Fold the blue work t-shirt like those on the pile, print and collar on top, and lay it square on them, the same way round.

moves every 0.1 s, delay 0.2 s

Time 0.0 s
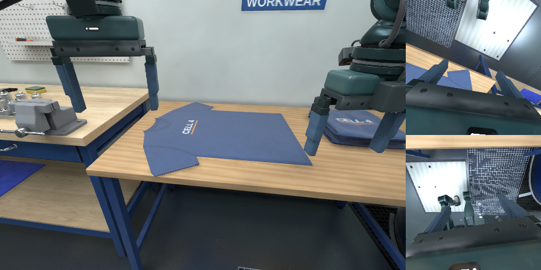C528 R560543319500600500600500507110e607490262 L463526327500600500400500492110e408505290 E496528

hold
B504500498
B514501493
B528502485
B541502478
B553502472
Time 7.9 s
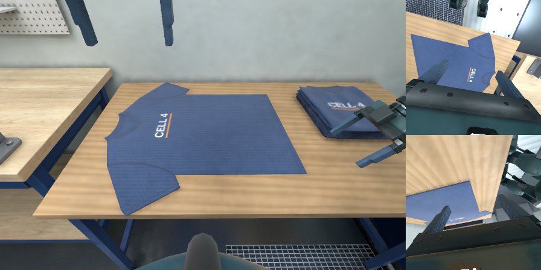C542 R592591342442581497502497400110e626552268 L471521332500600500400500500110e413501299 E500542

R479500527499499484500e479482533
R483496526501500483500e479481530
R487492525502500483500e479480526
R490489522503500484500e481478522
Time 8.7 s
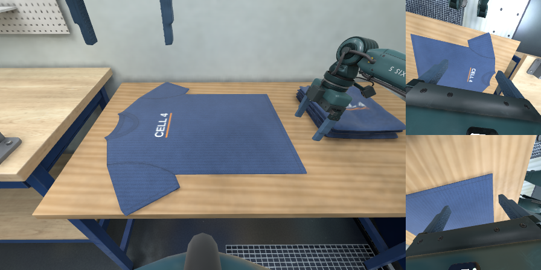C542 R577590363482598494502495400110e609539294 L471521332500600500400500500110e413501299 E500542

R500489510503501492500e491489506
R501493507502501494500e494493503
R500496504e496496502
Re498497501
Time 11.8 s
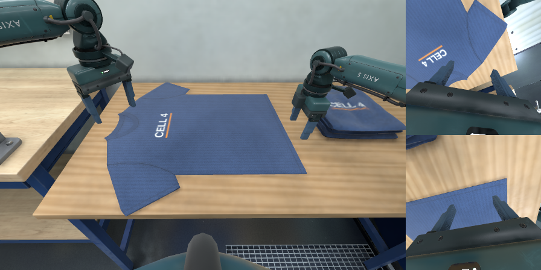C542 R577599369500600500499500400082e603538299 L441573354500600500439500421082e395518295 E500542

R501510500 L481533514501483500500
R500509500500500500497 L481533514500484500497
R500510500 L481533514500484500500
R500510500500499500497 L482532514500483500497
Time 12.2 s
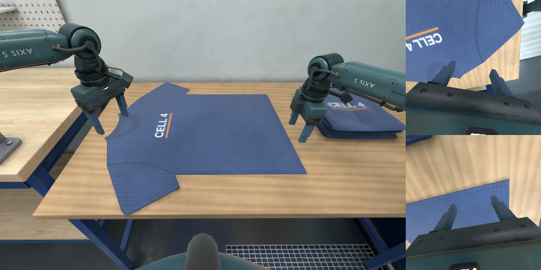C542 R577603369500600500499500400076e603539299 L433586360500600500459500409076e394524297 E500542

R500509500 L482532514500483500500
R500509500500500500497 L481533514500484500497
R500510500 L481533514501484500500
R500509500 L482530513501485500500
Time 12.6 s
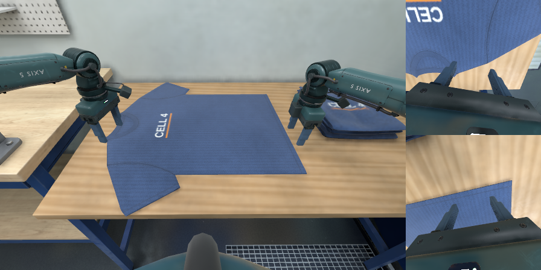C542 R577607369500600500500500400070e602541299 L426600365500600499482499402070e396531299 E500542

R500505500 L489519509500490500500
R500502500
hold
R500500500
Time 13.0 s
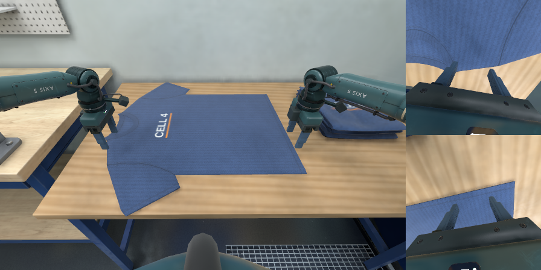C542 R577610369500600500500500400070e602542299 L420610370500600499500499400070e398536301 E500542

hold
hold
R498506499 L501506499
R496513498 L503513498
R496516497 L503516497
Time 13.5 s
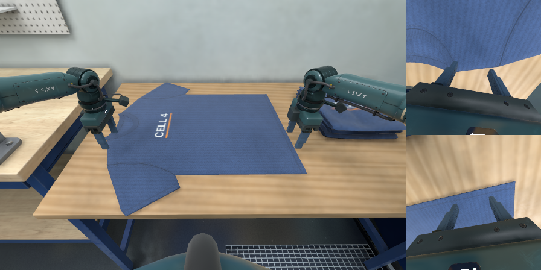C542 R577610369500600500500500400070e602543299 L420610370500600500500500400070e398536301 E500542

R496514498 L503514498
R497511498 L502511499
R498510499 L502510499
R500508500 L501508500
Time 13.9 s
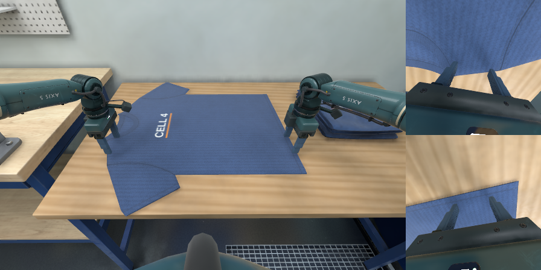C542 R576615368500600500500500400070e602545300 L421615369500600500500500400070e398538301 E500542

R500507500 L500507500
R500505500 L500506500
R500505500 L500505500
R501504500 L500503500
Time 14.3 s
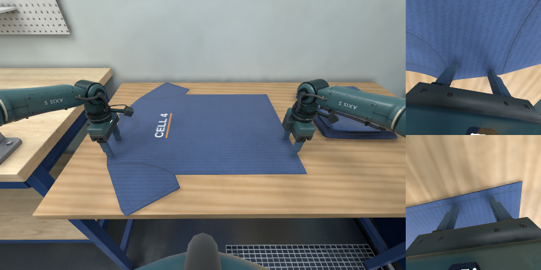C542 R575619368500600500500500400070e601546300 L421619369500600500499500400070e398540302 E500542

R500503500 L500502500
L500502500
hold
hold
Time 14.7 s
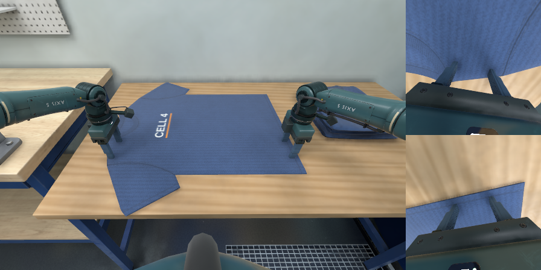C542 R575620368500600500500500400070e601547300 L421620369500600500499500400070e399541302 E500542

R500502500 L500503500
R500503500 L500504500
hold
L500504500500500500500
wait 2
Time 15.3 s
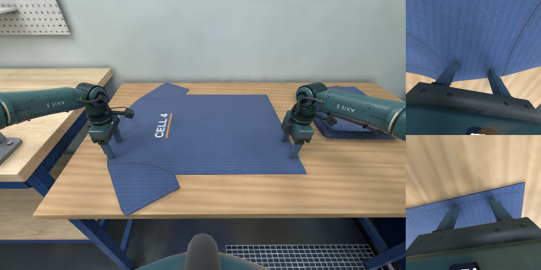C542 R575621368500600500500500400070e601547300 L421620369500600500500500400070e399541302 E500542

R500502500500500500494 L500504500499500500494
hold
hold
hold
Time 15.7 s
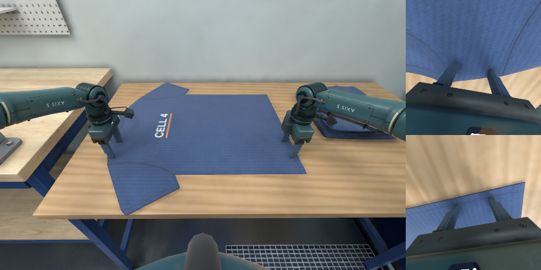C542 R575621368500600500500500400064e601547300 L421620369500600500500500400064e399541302 E500542

R500502501500500499494 L500504499500500500494
hold
R500502500500500500500
hold
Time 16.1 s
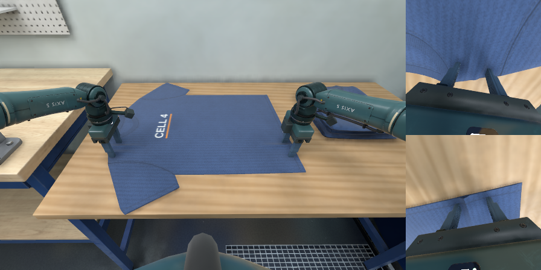C542 R575621368501600500500500400058e601547300 L421620369500600501500501400058e399541302 E500542

hold
hold
R501502500500500500494 L499504499499500500494
hold
hold
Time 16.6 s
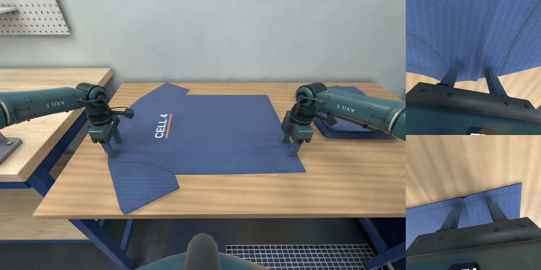C542 R575621368500600501500501400058e601547300 L421620369500600501500501400058e399541302 E500542

R500502500
R500502500500500500494 L500503499500500501493
hold
hold
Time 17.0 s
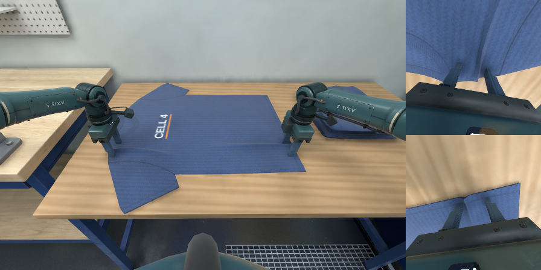C542 R575621368500600501500501400049e601547300 L421620369500600500500500400049e399541302 E500542

hold
R500502500500500500494 L499503499499500500495
hold
L500503500499500500497
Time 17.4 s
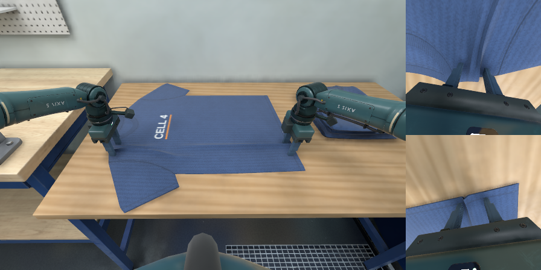C542 R575621368500600501500501400041e601547300 L421620369500600500499500400041e399541302 E500542

hold
hold
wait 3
L499503499500500500505
hold
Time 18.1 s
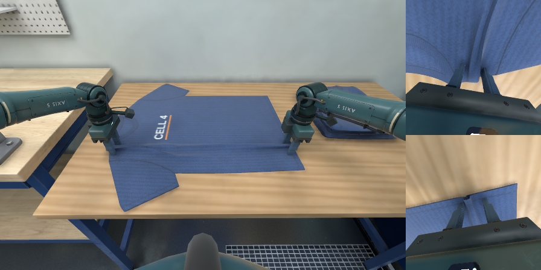C542 R575621368500600501500501400041e601547300 L421620369500600500499500400038e399541302 E500542

hold
L500503500499500500497
hold
hold
